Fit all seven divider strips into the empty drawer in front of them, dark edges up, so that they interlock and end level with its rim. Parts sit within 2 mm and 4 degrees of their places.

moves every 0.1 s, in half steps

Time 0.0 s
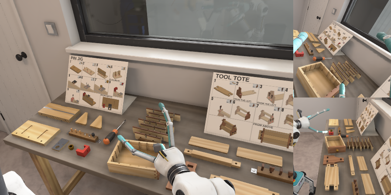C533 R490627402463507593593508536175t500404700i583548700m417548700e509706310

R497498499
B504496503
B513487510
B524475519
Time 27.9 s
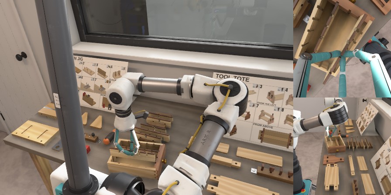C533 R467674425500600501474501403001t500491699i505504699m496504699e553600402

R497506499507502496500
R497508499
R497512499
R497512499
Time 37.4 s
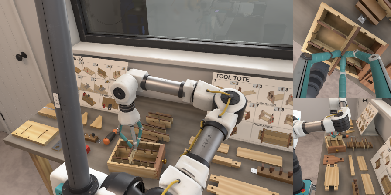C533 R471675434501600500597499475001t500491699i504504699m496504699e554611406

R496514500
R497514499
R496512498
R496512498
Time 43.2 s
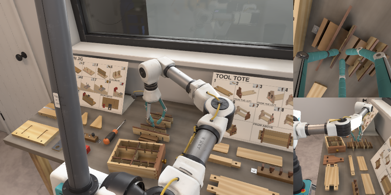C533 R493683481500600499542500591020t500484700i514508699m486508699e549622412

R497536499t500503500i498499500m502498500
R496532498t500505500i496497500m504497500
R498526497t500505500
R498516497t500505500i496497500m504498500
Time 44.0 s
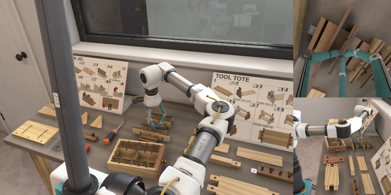C533 R493690480500600499542500591006t500489700i507505700m493505700e549626412

R497500499m505496500
Rt500506498i494496498m505496498
Rt500511496i488493495m509494494
Rt500514495i485491494m512492493
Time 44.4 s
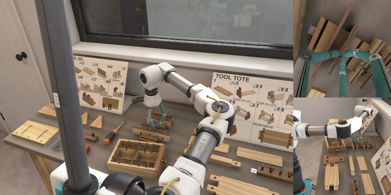C533 R493690480500600499542500591003t500490700i506504699m496504700e549626412

R497496499i488492494m512491493
R497492499t500511496i487492494
R497478499t500508498i492494497m507494497
R496458498m507495497
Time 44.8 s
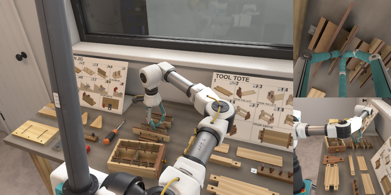C533 R493689480500600499542500591001t500491699i505504699m496504699e549626412

R495424496502502499500m508494496
R493400485502510499500t500508497
R485400453500538500500
R473422413500570500500
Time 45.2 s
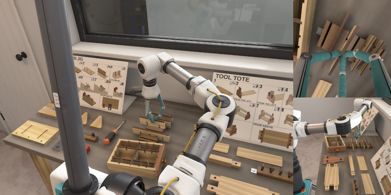C533 R492675477500600500551500586002t500491700i505504699m496504699e549619411

R467452380500596500500
R463474361500610500500e548480459
R460490353498618501500e547480458
R459496352498620501500t500510496i490493495m510493495
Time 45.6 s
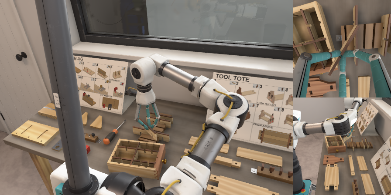C533 R486671457500600501589499545002t500491699i505504699m496504699e556615405

R458500354498620501500t500511496i488492495m511493495
R460504361498614501500i487492494m512492494
R467514384497594499500t500511496
R475520412497572499500t500512496i488492494
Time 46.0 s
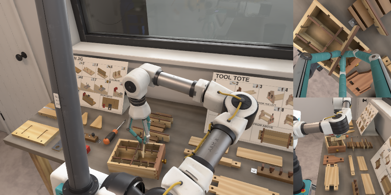C533 R481672436501600501599500489001t500491699i505504699m496504699e560611400

R484518447497544499500t500510496i490493495m510493495
Rt500508497i492494496m507494496
hold
hold
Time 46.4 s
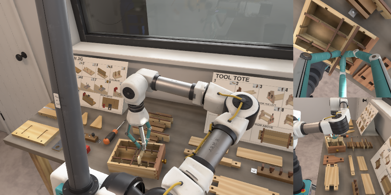C533 R479674431501600500597499475002t500491699i505504699m496504699e561611399

hold
hold
R497506499504502502500
R497512499506502506500
R498514497
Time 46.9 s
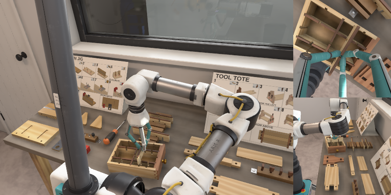C533 R479675431499600501597501474002t500491699i505504699m496504699e562612399

R498514497504502502500
R497512499
R497512499
R497512499
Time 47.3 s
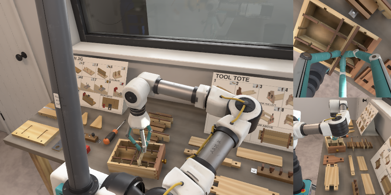C533 R479678431498600502596502473002t500491699i505504699m496504699e563613398

R497512499
R497512499
R497510499
hold
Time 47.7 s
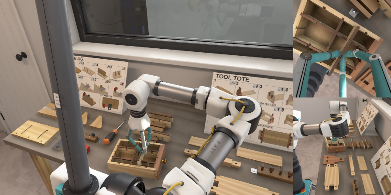C533 R479680431499600502596502473002t500491699i505504699m496504699e563615398

hold
R497500499
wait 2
R497502499
R497508499
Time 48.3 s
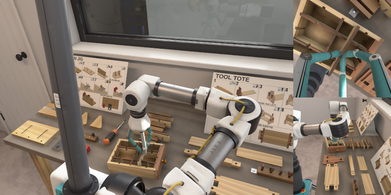C533 R479680431499600503596502473002t500491699i505504699m496504699e563615398

R496514498t500507498i491494496m508494496
R496518498
R496522498
R497524499i492494497
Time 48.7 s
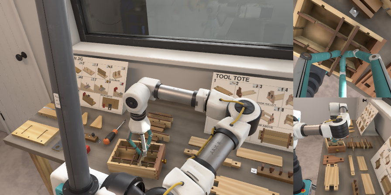C533 R479683431498600502596502473002t500491699i505504699m496504699e563616399

R497524499
R499524498e505510497
R499520498
R497518499t500506498i494496497m506495497
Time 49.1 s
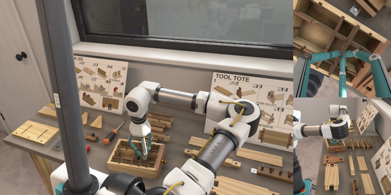C533 R479687431499600502596502473002t500491699i505504699m496504699e563618399

Rt500502499i498499499m502498499
R497506499t500499500i501500500m499500500
Rt500499500i501500500m499501500
Rt500498500i502501500m498501500
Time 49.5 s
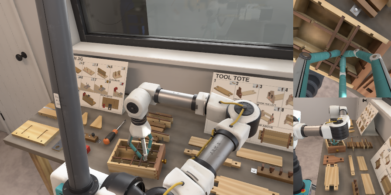C533 R479688431498600502596502473005t500489700i506505699m495505699e564619399

Rt500498500i502501500m498501500
Rt500496500i504502500m497502500
Rt500498500i504502500m496502500
Rm496501500
Ri502500500m497500500
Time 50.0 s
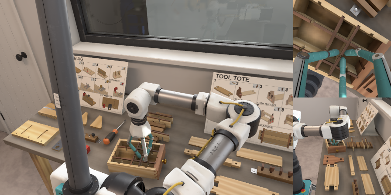C533 R479688431498600502596502473014t500485700i511507699m490507699e564619399

hold
Rm498500500
hold
Rm499500501
hold
Rm499500501
Rm498501500
R497496499t500498500i502501500m496502500
R497478499
